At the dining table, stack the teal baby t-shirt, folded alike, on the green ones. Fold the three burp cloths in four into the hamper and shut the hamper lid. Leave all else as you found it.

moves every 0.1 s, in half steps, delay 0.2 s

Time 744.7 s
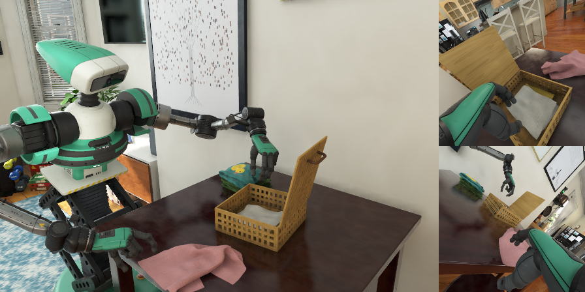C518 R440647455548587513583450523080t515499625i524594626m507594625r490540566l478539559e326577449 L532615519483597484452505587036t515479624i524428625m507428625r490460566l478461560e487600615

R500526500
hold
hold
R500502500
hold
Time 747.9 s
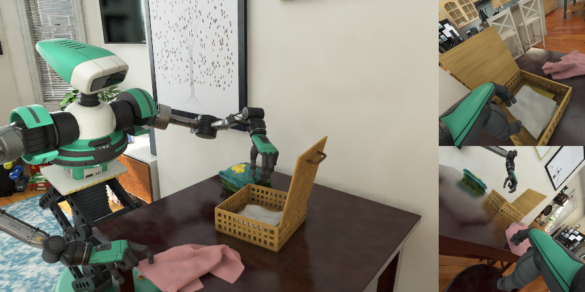C518 R437656453548586514583450523082t515499625i524597625m507595625r490540566l478539559e325582449 L532615519483597484452505587036t515479624i524428625m507428625r490460566l478461560e487600615

R483506491i500495500m499498500
R489506494
R493504495
Rm500498500
R498506500i500496501
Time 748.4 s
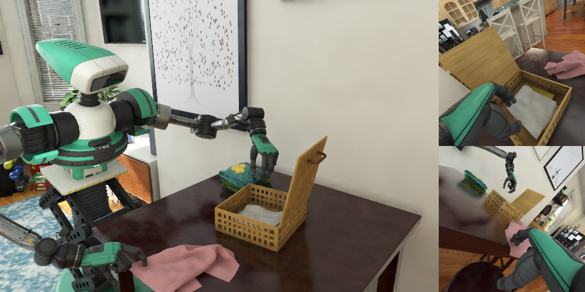C518 R433656451548586514583450523081t515499625i523595625m506595625r490540566l478539559e322582450 L532615519483597484452505587036t515479624i524428625m507428625r490460566l478461560e487600615

hold
hold
Ri500495500
R500502500500500500500t500499500i500496500m501498500
R498500500500502498500t500505500i500493500m501493500
R498498502501502496500t500510500i500489500m500488500
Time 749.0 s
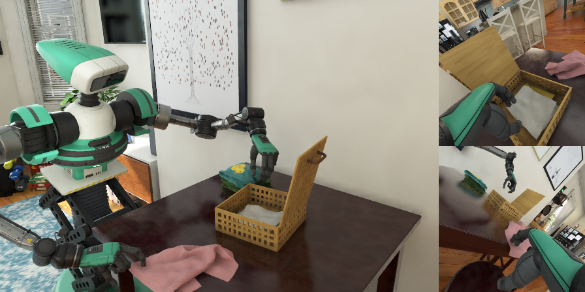C518 R432656451549586514583450523080t515499625i523594625m506594625r490540566l478539559e322581450 L532615519483597484452505587036t515479624i524428625m507428625r490460566l478461560e487600615

R496496501501504492500t500510500i500487500m500488500
R496496501502506488500t500509499i500488500m500489500
R496498501503506484500t500509500i500495500m500495500
R498502502503508482500t500499500i500499500m500499500
R498506500501508482500t500505500i500496500m500496499r500500499
